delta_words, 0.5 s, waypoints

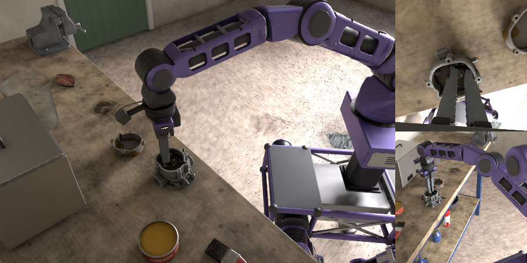R -83 584 546, 0 100 2, -29 -2 96, 10. Camera 1548, 0 68 73, 100 0 0

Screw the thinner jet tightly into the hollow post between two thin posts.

R away 1 tipaway 0 close 10
